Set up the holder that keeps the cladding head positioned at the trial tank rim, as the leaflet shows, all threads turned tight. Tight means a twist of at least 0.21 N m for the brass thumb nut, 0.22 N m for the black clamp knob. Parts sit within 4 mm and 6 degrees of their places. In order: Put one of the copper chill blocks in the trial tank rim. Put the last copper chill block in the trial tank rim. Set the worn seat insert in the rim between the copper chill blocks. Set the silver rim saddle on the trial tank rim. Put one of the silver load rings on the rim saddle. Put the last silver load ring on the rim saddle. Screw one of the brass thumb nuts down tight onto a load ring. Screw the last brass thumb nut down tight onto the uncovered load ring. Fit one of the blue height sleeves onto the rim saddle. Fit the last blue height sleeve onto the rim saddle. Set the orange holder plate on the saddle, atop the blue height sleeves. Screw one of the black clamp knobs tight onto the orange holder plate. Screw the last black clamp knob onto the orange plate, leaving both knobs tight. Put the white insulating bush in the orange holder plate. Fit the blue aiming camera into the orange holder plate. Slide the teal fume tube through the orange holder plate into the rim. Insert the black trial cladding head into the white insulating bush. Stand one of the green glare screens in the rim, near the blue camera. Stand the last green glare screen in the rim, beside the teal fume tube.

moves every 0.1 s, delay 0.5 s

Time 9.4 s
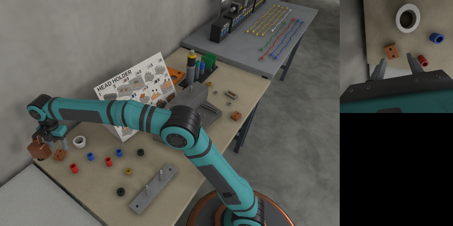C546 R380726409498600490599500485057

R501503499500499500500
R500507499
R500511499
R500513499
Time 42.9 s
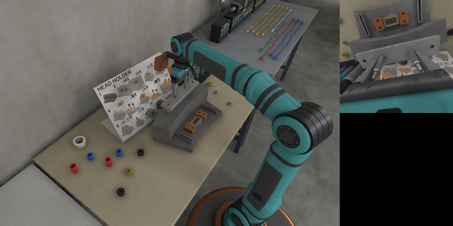C546 R518689471500600500441500419100

R501517499
R500519499
R501516499
R501511499
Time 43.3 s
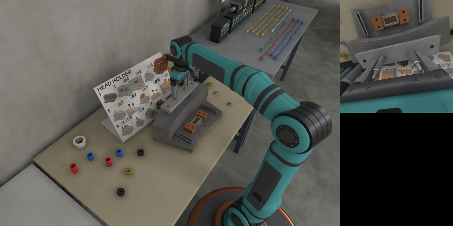C546 R518693471500600500441500419100

hold
R501500499
R501500499500501500500
hold
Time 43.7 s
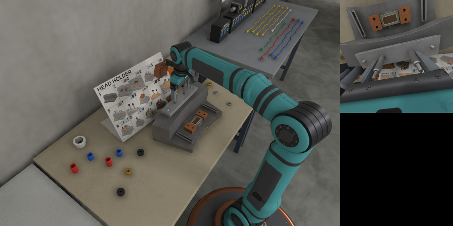C546 R518700471500600500441500419100

hold
hold
R501502500500500500510
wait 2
R500499499
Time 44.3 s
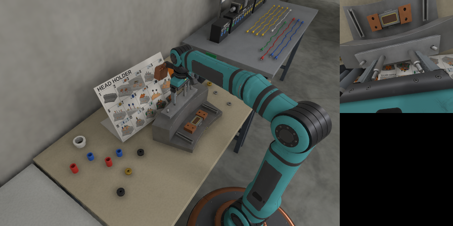C546 R518702471500600500441500419100

R500495499
R500488499
R501476499
R501460499
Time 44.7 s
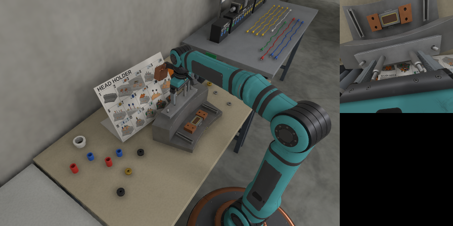C546 R518703471500600500441500419110

R501446499
R501435500
R504436502500501500500
R509445507500502500500
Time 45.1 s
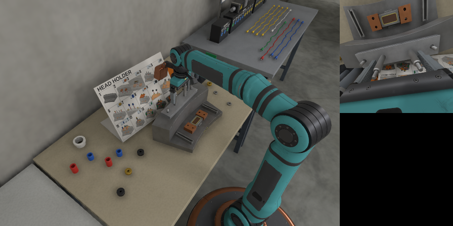C546 R518700471500600500441500419110

R519463515500504500496
R529484525500506500500
R539503534500509500472
R548517542500510499500
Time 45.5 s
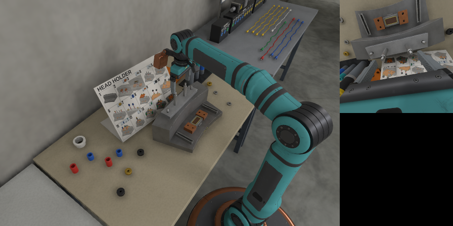C546 R518682471500600500441500419110

R553524546500511499464
R556527549500512499500
R557528549500512500485
R557528549500512500500
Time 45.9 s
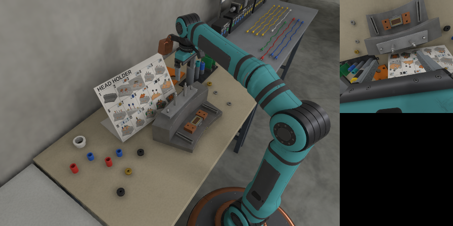C546 R524671477499600500437500422096

R557529549501512499500
R557529550501512499500
R554532547501511499500
R549536543500510499500
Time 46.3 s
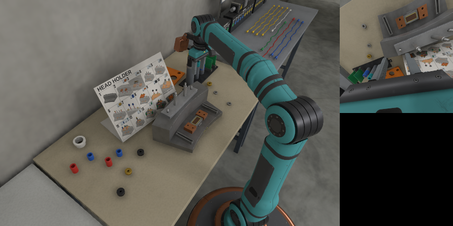C546 R542679493500600500427499431042

R539546534500508499500
R527557523501506499500
R515567512
R506572504
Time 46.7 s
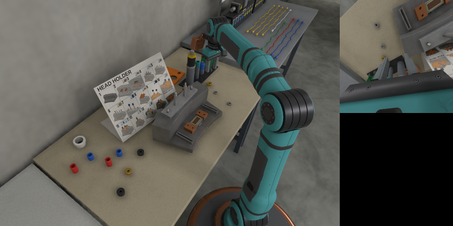C546 R561689511499600500418499443042

R501569501
R500561499
R500546499
R500531498
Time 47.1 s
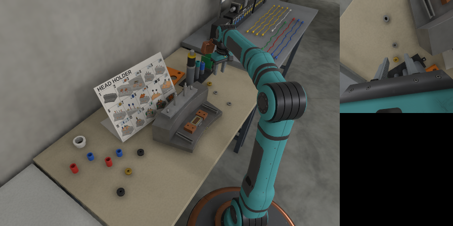C546 R574706522500600499413499451042

R500517498
R499508499
hold
hold
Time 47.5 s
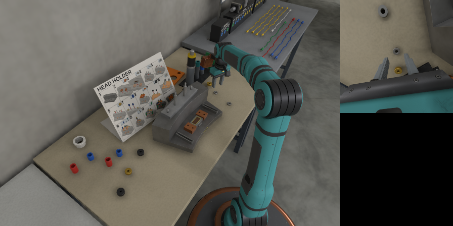C546 R575729523500600500413500451042

R500499499
hold
hold
R500504499
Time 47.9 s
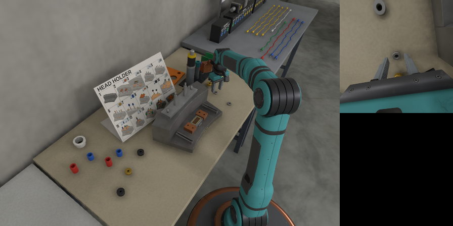C546 R575736523500600500413500451042

R500510499
R500513499
R499511499
R499506499
R500502499500500500460
R500500499500500500460
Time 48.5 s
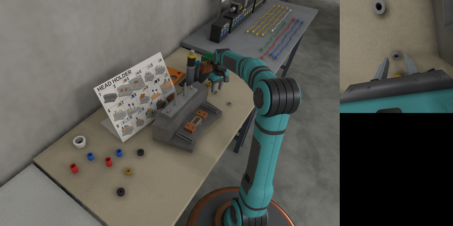C546 R575736523500600500413500451042

R500499499500500500462
hold
R500498499
R500492499
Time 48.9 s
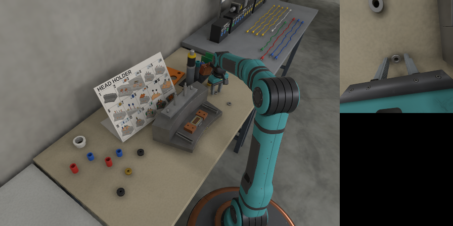C546 R575740523500600500413500451042

R499482498
R498465495
R497451490500501500500
R493440479500502500500
R488435467500503500500
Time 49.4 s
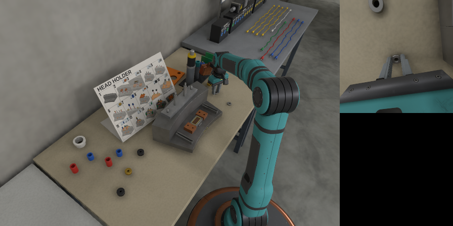C546 R575740523500600500413500451024

R482442451500505500500
R477452440499506500500
R471463434499507501500
R464468436499508501500
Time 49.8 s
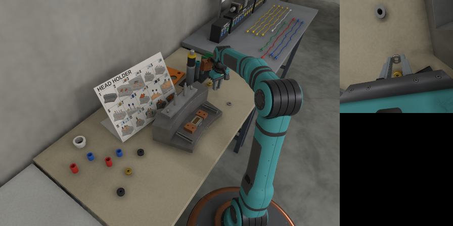C546 R574729521500600500413500451024

R455470449500509500500
R448470466499510500500
R442472488499510500500
R441476504499509501500
